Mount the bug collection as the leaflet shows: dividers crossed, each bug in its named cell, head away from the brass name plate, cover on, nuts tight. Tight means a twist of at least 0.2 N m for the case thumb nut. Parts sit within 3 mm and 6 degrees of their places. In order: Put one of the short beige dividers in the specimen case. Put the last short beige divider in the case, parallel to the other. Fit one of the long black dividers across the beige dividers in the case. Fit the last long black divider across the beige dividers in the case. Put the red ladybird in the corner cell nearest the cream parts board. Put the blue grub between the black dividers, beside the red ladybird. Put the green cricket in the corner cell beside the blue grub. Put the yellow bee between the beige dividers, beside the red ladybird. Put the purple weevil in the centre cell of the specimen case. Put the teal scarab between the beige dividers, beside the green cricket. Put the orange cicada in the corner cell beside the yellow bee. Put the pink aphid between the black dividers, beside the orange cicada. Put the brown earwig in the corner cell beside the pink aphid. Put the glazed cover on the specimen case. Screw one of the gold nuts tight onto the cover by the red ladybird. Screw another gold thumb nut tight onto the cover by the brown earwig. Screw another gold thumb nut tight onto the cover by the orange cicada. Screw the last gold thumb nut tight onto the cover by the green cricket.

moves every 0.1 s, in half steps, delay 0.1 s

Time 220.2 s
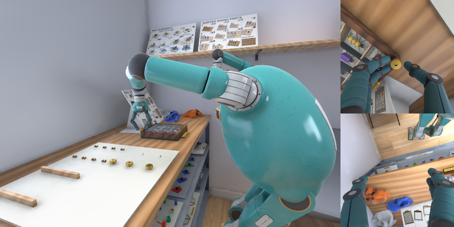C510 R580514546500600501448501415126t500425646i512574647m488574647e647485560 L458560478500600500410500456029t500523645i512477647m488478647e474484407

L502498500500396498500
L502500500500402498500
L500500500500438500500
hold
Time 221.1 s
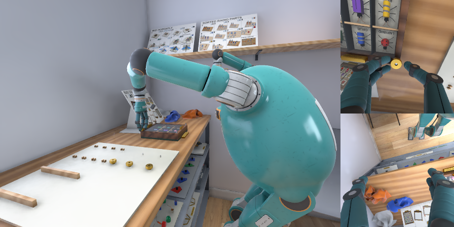C510 R580514546500600501448501414126t500425646i512574647m488574647e647485560 L458560478500600500475500403027t500522645i512478647m488479647e476480408

L500502500500506500500t500495500m500506499
L500502500500510500500t500494498i500506498m500505498
L500502498500518500500t500482492i500515494m500514494
L500502500500544500500t500472485i500524489m500522490
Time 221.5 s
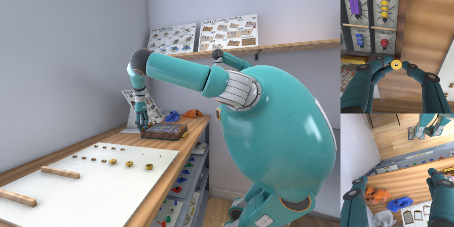C510 R580514546500600501448501414126t500425646i512574647m488574647e647485560 L458560478500600500470500405019t500518646i512482647m488483647e476481409

L500500500500576500500t500470483i500525488m500524488
L498500500500598502500t500470483m500525489
L498500502500604502500
L498498502500606502500
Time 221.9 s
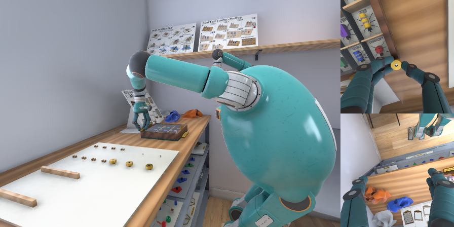C510 R580514546500600501448501415126t500425646i512574647m488574647e647485560 L458561478500600500427500431015t500516644i512485646m488484646e475483408

L500498502500606500500
L500500502500604500500e498508500
L500498502500604502500
L500498502500606502500
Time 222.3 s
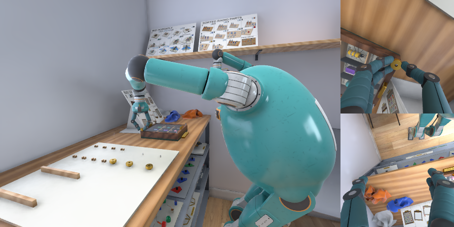C510 R580514546500600501448501415126t500425646i512574647m488574647e647485560 L458561479500600500400500503015t500516644i512485646m488484646e474486407

L500498502500606502500
L502498502500606502500
L502498500500606502500
L502498500500604500500e500502498
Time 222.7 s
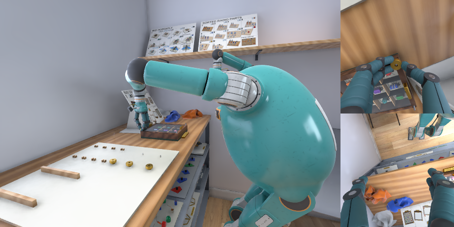C510 R580514546500600501448501414126t500425646i512574647m488574647e647485560 L458561479500600500432500574015t500516644i512485646m488484646e473489407

L502498500500604500500
L502498500500606502500
L502498498502606502500
L502498498502606500500
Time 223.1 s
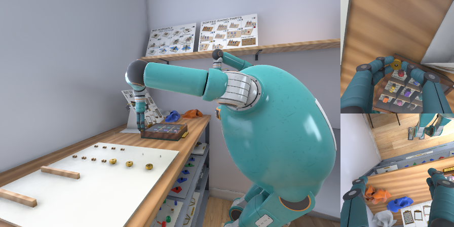C510 R580514546500600501448501415126t500425646i512574647m488574647e647485560 L458561479500600500504500600015t500516645i512485646m488484646e473491407

L502498498500604500500
L502498498500604502500
L502498498500606502500e500500496
L500498496500592500500
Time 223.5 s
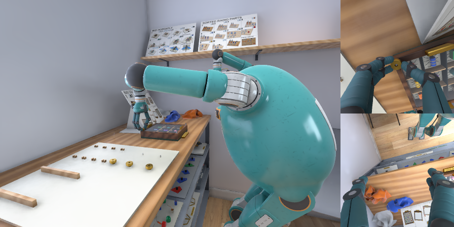C510 R580514546500600501448501415126t500425646i512574647m488574647e647485560 L459561479500600500574500567015t500516645i512485646m488485646e472493406

L500498498500566500500
L498498500502548500500
L500498500502542500500
L500498500500540500500
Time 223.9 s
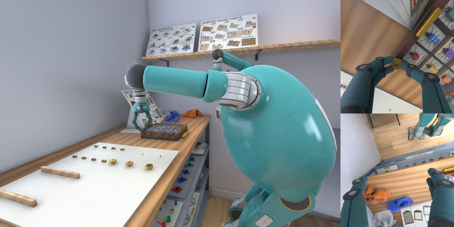C510 R580514546500600501448501414126t500425646i512574647m488574647e647485560 L459561478500600500598500519014t500516645i512484646m488486646e472494406

L500498500500542500500
L500498502500536500500
L500498502500524500500
L500498502500516500500i500525489m500521490
